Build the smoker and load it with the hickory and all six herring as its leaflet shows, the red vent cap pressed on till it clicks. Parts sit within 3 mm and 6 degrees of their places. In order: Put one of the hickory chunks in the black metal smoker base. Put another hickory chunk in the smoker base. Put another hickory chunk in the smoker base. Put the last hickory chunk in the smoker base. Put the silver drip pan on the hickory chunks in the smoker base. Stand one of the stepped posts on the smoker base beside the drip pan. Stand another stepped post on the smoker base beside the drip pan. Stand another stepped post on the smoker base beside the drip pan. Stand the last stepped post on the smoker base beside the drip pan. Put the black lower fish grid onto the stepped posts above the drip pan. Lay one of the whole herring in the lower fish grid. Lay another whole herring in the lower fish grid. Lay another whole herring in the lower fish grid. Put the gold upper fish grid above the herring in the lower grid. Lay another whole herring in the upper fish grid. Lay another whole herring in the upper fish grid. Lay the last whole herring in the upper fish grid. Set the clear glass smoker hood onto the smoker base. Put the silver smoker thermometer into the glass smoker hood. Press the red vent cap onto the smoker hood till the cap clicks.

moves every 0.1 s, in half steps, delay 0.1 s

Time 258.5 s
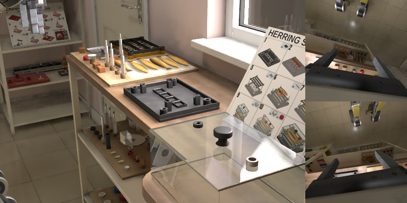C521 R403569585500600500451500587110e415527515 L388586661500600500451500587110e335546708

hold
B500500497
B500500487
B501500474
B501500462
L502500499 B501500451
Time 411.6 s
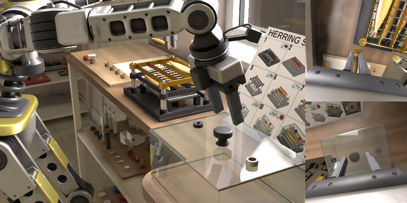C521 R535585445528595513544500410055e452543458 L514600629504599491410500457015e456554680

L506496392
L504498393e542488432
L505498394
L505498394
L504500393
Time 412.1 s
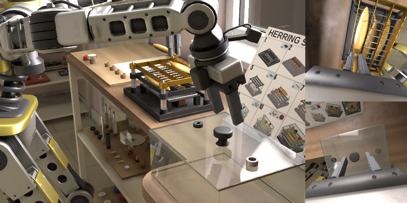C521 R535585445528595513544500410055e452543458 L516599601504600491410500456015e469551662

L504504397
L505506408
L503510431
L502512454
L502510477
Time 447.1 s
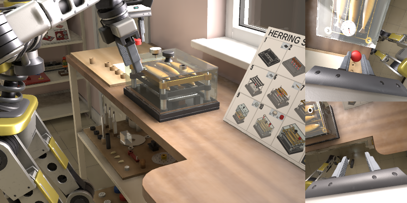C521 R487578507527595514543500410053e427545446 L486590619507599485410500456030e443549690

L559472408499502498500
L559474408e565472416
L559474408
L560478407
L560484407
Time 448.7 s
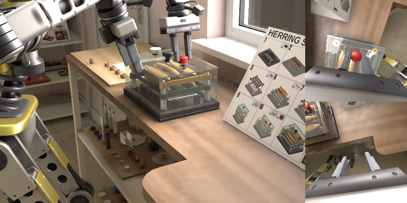C521 R487578507527595514543501410053e427545446 L520592566508598484410500457030e476546634

L502514499500498500500
L502516499
L500514500
L500512500
L500514500
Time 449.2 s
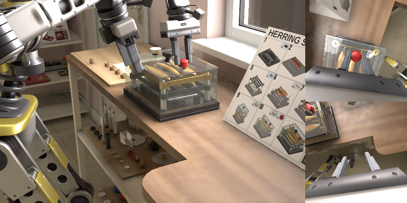C521 R487578507527595514543501410053e427545446 L521595566508598484410500456030e477547634

L500518500
L500514500
L500512500
L502518499
L502520499
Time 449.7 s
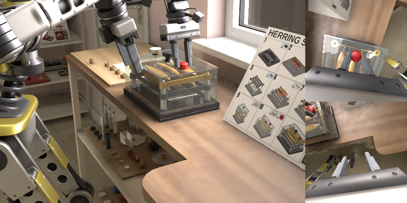C521 R487578507527595514543501410053e427545446 L521597566508598484410501456030e477548635

L501522497
L501524497
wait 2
L501510497
L501500497
L501496497
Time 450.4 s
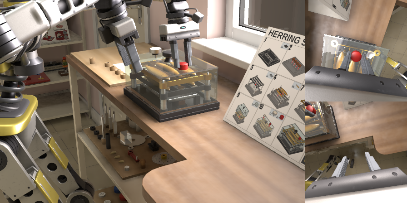C521 R487578507527595514543501410053e427545446 L521597566508598484410500456030e477548635

hold
hold
hold
L501496497500500500512
hold
hold
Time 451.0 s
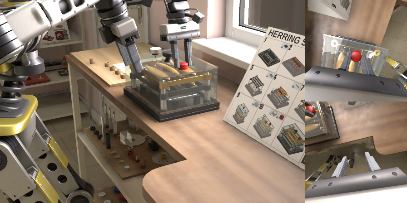C521 R487578507527595514543501410053e427545446 L521597566508599485410500456038e477548635

hold
L500496500
L500480500
L496460502
L479440513
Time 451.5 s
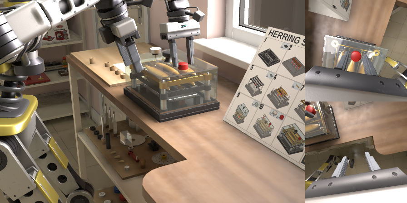C521 R487578507527595514543501410053e427545446 L521595566508599485410500456042e477547634

L460428523
L439430535
L423442543
L418454546e475468566
L422466541
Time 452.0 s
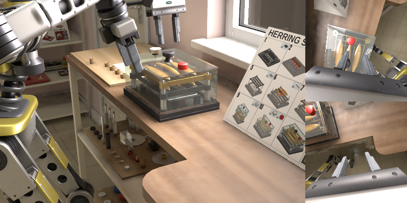C521 R487578507527595514543501410053e427545446 L508578572508598485410501456042e473538644

L440484532
L458500523
L479504511
L493502504
hold
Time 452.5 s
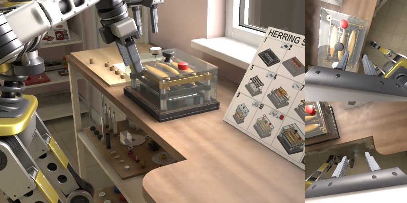C521 R487578507527595514543501410053e427545446 L494574580508598485410501456042e468535655

hold
hold
hold
hold
hold
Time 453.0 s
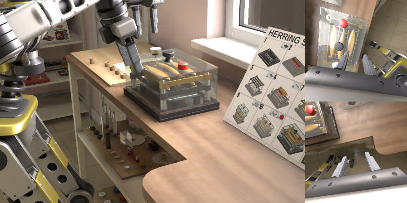C521 R487578507527595514543501410053e427545446 L494574580508599485410500456042e468535655

hold
hold
hold
hold
hold
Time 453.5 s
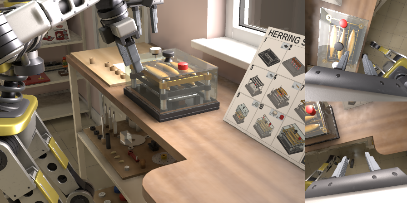C521 R487578507527595514543501410053e427545446 L494574580508599485410500456042e468535655

done
